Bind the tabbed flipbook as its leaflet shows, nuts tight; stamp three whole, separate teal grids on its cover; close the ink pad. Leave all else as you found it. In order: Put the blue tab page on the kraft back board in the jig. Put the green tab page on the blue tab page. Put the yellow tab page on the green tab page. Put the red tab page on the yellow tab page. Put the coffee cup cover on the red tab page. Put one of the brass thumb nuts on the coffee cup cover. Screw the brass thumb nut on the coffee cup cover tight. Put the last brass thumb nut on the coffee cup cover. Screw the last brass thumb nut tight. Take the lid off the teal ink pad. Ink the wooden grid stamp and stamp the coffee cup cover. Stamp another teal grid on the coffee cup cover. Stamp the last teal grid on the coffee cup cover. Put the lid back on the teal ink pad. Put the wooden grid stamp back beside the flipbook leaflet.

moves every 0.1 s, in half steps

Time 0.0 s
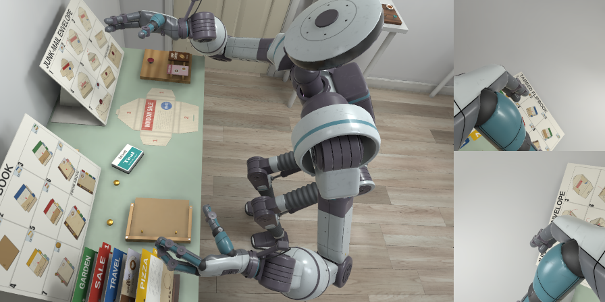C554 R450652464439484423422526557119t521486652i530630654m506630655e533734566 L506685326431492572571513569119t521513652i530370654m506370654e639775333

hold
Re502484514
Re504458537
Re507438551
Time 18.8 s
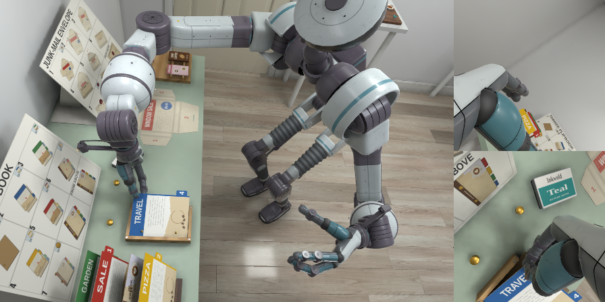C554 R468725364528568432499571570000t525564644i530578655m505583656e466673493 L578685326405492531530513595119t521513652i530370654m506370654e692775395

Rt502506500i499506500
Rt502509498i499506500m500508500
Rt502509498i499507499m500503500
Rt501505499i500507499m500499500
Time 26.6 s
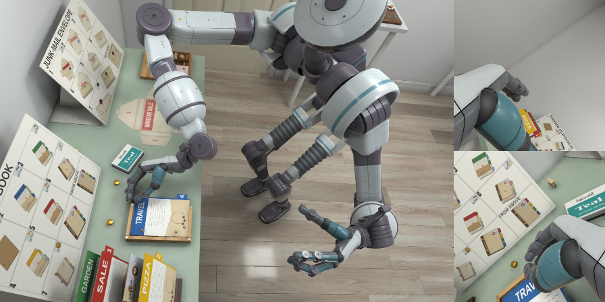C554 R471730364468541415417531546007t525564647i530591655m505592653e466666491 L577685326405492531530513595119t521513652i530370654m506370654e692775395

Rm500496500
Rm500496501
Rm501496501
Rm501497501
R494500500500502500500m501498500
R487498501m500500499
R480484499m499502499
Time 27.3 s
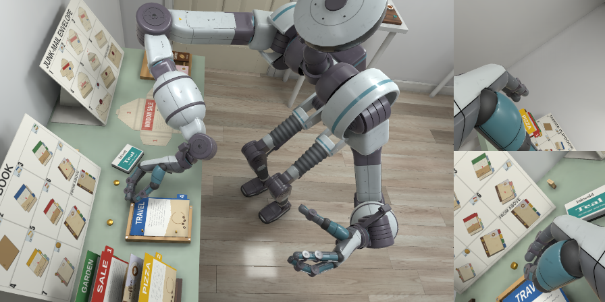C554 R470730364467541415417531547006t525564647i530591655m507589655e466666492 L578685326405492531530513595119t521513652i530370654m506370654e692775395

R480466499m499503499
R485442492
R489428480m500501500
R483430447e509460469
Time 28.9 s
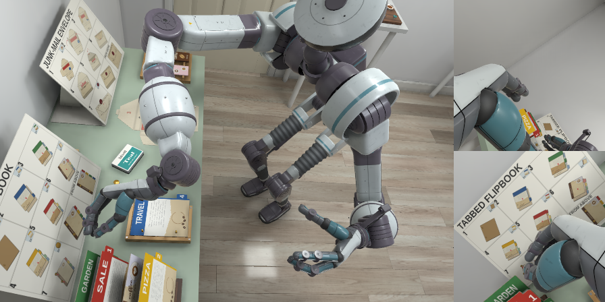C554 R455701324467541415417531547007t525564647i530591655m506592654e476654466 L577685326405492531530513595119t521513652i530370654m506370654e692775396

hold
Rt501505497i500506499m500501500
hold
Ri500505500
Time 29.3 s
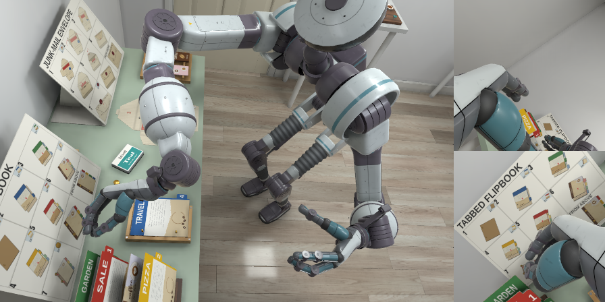C554 R455701324467541415417531547007t526567645i530596654m506593654e476654466 L578685326405492531530513595119t521513652i530370654m506370654e692775396

hold
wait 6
R500504486500498500500
R500508470
R500512456500496500500
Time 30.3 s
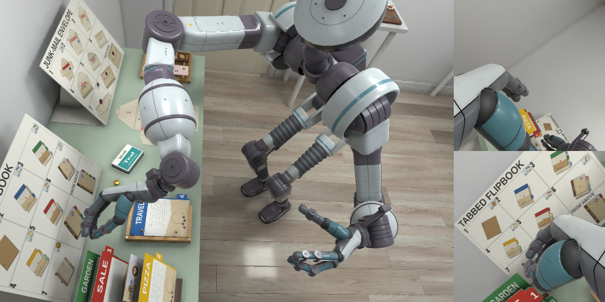C554 R455701322468541415417531546006t526569644i530598655m506593654e477655464 L578685326405492531530513595119t521513652i530370654m506370654e692775396

R500512450e520504460
R501510455e521502458
R506508459500500500500e520508462
R505506470
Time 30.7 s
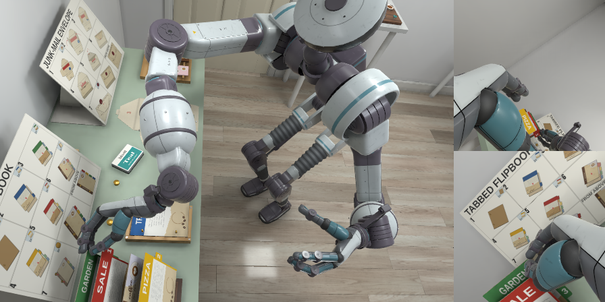C554 R456704312469541414416530545005t527570644i530598655m506593654e481656456 L578685326405492531530513595119t521513652i530370654m506370654e692775395

R505506476t499498501
R505508485t496494504
Rt493490505
Rt490485507
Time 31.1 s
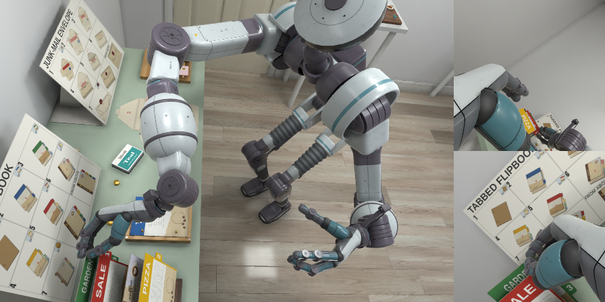C554 R456703310469541414416531545003t529572643i530598655m506593654e482657453 L577685326405492531530513595119t521513652i530370654m506370654e692775395

R504512493t487482507
Rt485481507
Rt485482506
Rt486485505
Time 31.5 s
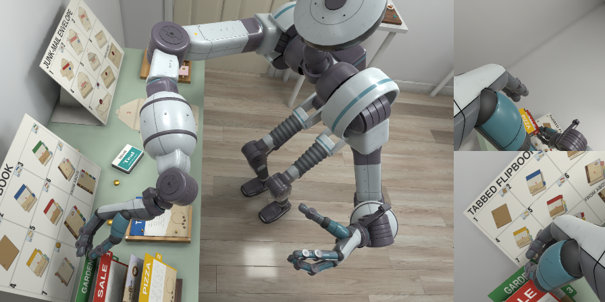C554 R455702311469541414416531545009t524566646i530598655m506593654e482657454 L577685326405492531530513595119t521513652i530370654m506370654e692775395

Rt489488504
Rt492491503
Rt501500500
Rt506509495
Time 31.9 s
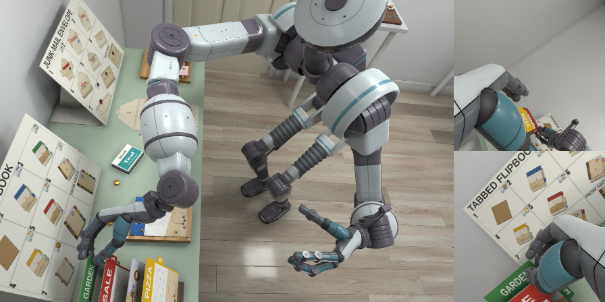C554 R456704310469541414416531545014t519561648i530598655m506593654e482657453 L578685326405492531530513595119t521513652i530370654m506370654e692775395

Rt508516491
R500504497t508518489
Rt507512493
Rt505504499
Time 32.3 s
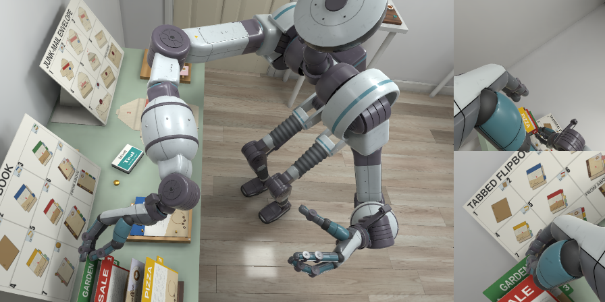C554 R457705309469542414416531545000t527576639i530598655m506593654e482658452 L578685325405492531530513595119t521513652i530370654m506370654e692775395

Rt502494505
Rt499488508
Rt495482509
Rt502487507
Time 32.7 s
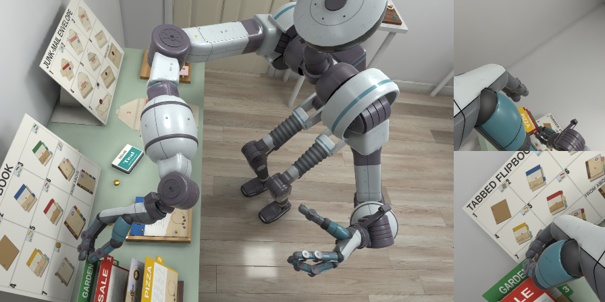C554 R456704309469541414416531545009t529566646i530598655m506593654e482658453 L577685326405492531530513595119t521513652i530370654m506370654e692775395

Rt506499500
Rt508507496
Rt504508496
Rt501504498
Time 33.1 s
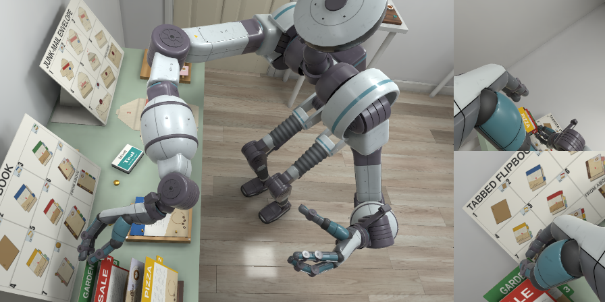C554 R457704309469541414416531545008t535567646i530598655m506593654e482658453 L578685326405492531530513595119t521513652i530370654m506370654e692775395

Rt499501499
hold
Rt499499500
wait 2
R500498492500496500500t499500500
R502496484499494499500
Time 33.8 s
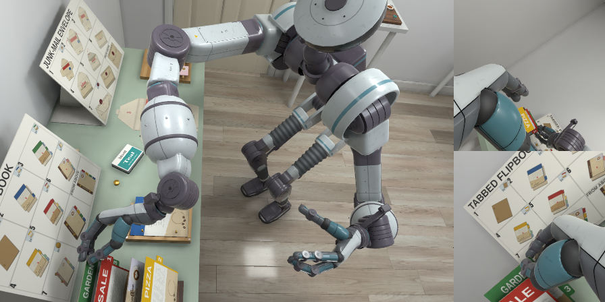C554 R457704308470541414415531544007t534568645i530598655m506593654e482658453 L578685326405492531530513595119t521513652i530370654m506370654e692775395

R503498486
R503500494
R501500499500498500500
hold
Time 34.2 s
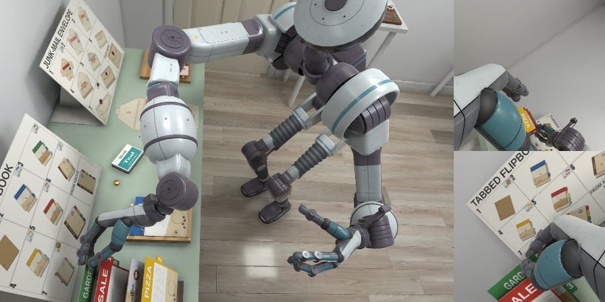C554 R457704307472541413415531542007t533568645i530598655m506593654e483658452 L578685326405492531530513595119t521513652i530370654m506370654e692775395

hold
Rt497500500i500493501m500494502
Ri501494501
Ri501494501m500493501
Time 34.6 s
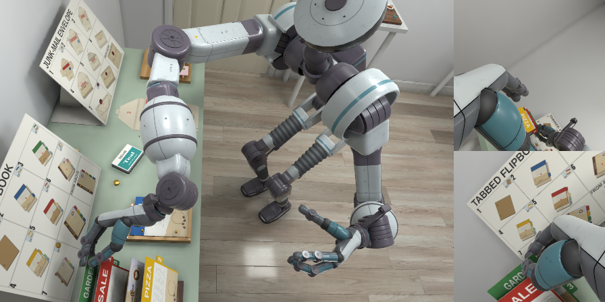C554 R457704307472541413415531542002t531568645i531592656m506588656e482658452 L578685326405492531530513595119t521513652i530370654m506370654e692775395

Ri500493501m500491500
Ri500493500m500491499
Rt499500500i499491500m500491499
Rt499501500i499490499m500490498
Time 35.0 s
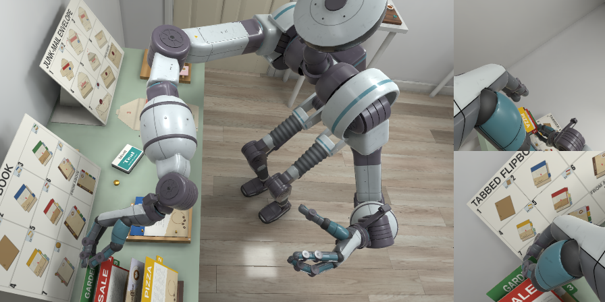C554 R457704307472541413415531542000t530566646i530583656m506581657e482658452 L577685326405492531530513595119t521513652i530370654m506370654e692775395

Rt499503499i499490499
Rt500505498i500489498
Rt501507496
Rt501509496m500493497
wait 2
R494498500497494500500
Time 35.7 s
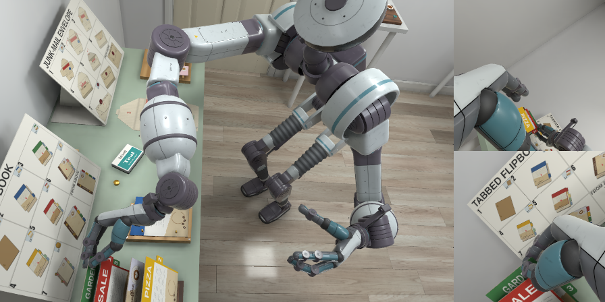C554 R457704307472541413415531542000t531565647i530580656m505580657e482658452 L578685326405492531530513595119t521513652i530370654m506370654e692775395

R489494502493488501500
R481486509487480501500
R477476516484476501500
R474466530487480501500
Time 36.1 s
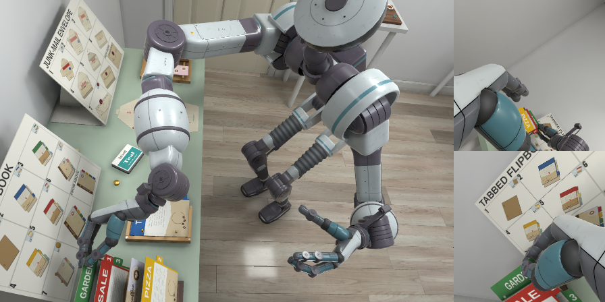C554 R455701308483534408410533529000t531565647i530580656m505576655e478659461 L578685326405492531530513595119t521513652i530370654m506370654e692775395

R477462540492486500500t499504497
R483462557t498504497
R485472574t497505497e473478577
R487480592t499507496e473478588
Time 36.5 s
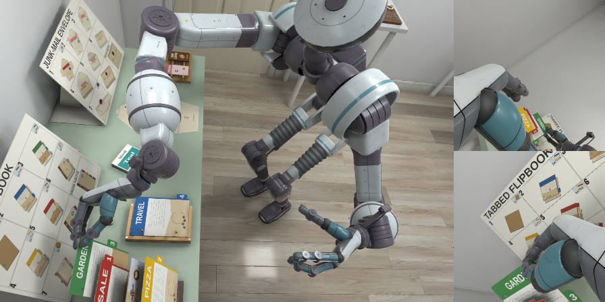C554 R451694319488531406409534523000t530564646i530579656m505576655e472656475 L578685326405492531530513595119t521513652i530370654m506370654e692775395

R488486601t500509496e474480598
R491492607501500499500t501511496e477484604
R495496603503500494500e481490600
R507504587506502480500e489486579
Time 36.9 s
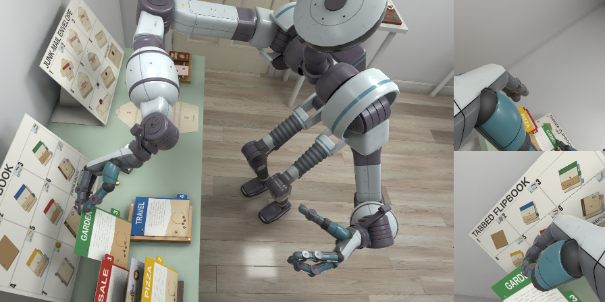C554 R449692340488532406409535523000t531566647i530580656m505576655e467653495 L578685326405492531530513595119t521513652i530370654m506370654e692775395

R519514567510504466500e495484554
R529520552514506457500e499480537
R535526546516508452500e499484528
R537528545517508448500
